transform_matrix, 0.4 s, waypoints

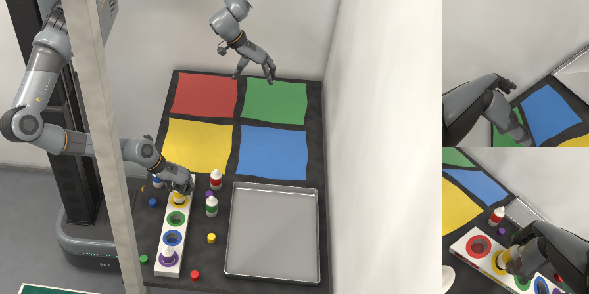R 389 -363 94, 1 0 -100, 100 0 1, 30, tips 17 22 123, 25 68 124, 6 69 125, -14 42 57. L 602 -76 344, 0 0 -100, -100 0 0, 96, tips 17 13 122, 29 -106 123, 6 -107 125, -18 -107 121. Base. Camera 587 -1446 1492, -4 68 -74, 100 9 2
right matrix: 0.001 1.000 0.009 0.389 1.000 -0.001 0.003 -0.363 0.003 0.009 -1.000 0.094; gripper: 0.030; thumb: 0.017 0.022 0.123; index: 0.025 0.068 0.124; middle: 0.006 0.069 0.125; ring: -0.014 0.042 0.057
left matrix: 0.000 -1.000 -0.001 0.602 -1.000 0.000 0.000 -0.076 0.000 0.001 -1.000 0.344; gripper: 0.096; thumb: 0.017 0.013 0.122; index: 0.029 -0.106 0.123; middle: 0.006 -0.107 0.125; ring: -0.018 -0.107 0.121
base: 0.000 0.000 0.000

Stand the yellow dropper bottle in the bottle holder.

right matrix: 0.001 1.000 0.010 0.389 1.000 -0.001 0.003 -0.363 0.003 0.010 -1.000 0.085; gripper: 0.015; thumb: 0.018 0.036 0.121; index: 0.025 0.062 0.123; middle: 0.006 0.061 0.122; ring: -0.013 0.042 0.057
left matrix: 0.000 -1.000 0.000 0.602 -1.000 0.000 0.000 -0.075 0.000 0.000 -1.000 0.345
